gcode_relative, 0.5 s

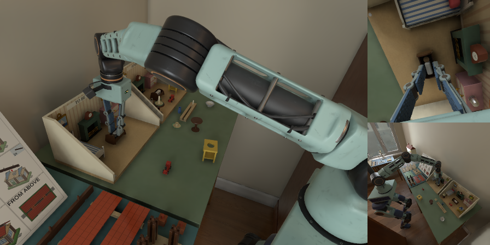R 664 76 55, 1 0 -100, 94 35 1, 23. Base. Camera 103 436 557, 50 -65 -58, -74 -66 10

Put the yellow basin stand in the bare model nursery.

G91 G1 X-18.7 Y-11.7 Z33.1 A0.0 B0.0 C1.0 S24.3
